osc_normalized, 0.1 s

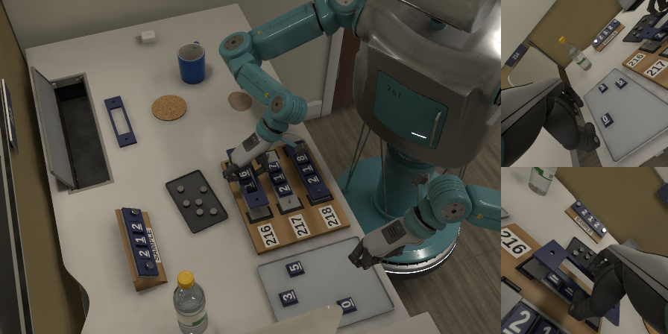R 557 -198 60, 0 1 -100, 88 -48 0, 27, tips 17 19 108, 16 76 108, 6 45 63. L 600 188 158, 0 0 -100, -87 49 0, 22, tips 16 -21 107, 16 -73 108, 7 -44 74. Base. Camera 1214 386 1228, -46 -40 -79, -66 75 0

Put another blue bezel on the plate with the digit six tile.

[0.000, -0.002, -0.014, -0.011, 0.008, -0.006, 0.76, 0.000, 0.000, 0.000, 0.000, 0.000, 0.000, 0.000, 0.000, 0.000, 0.000, 0.000, 0.000, 0.000, 0.000, 0.000, 0.53, 0.000, 0.000, 0.000, 0.000, 0.000, 0.000, 0.000, 0.000, 0.000, 0.000, 0.000, 0.000]
